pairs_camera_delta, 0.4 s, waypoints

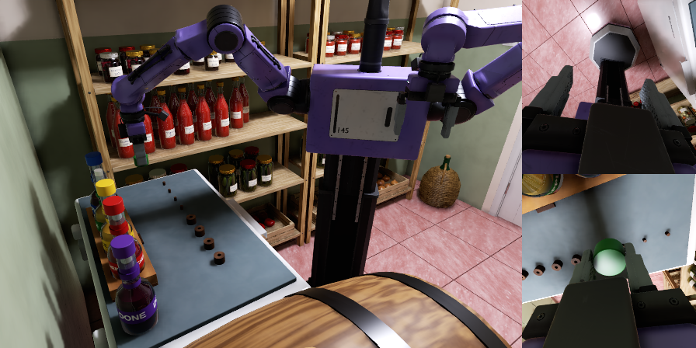R -376 -50 1076, 0 88 47, -41 -43 80, 42. L 369 -101 794, 0 88 47, -98 -8 16, 94. Base. Camera 1522, 0 -88 -47

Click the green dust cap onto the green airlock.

R: position x=-48 y=-12 z=-130 rotation rx=-0.2 ry=-4.3 rz=-2.5 grip=-22 | L: position x=+0 y=+0 z=+0 | base forward=+0 left=+0 turn_left=+0.0
